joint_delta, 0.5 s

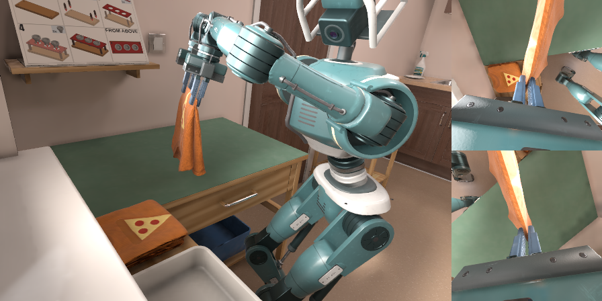R joints 110 49 -84 109 98 -96 -36, 453 -191 310, 26 4 -97, 96 13 26, 7. L joints 113 7 -86 91 97 -98 1, 430 -38 310, 27 5 -96, -96 -12 -27, 7. Torso joints 353. Base. Camera 461 790 516, -14 -91 -39, -99 13 7

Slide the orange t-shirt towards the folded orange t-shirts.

R500500500500500500498497 L500500500500500500501499 B500500511
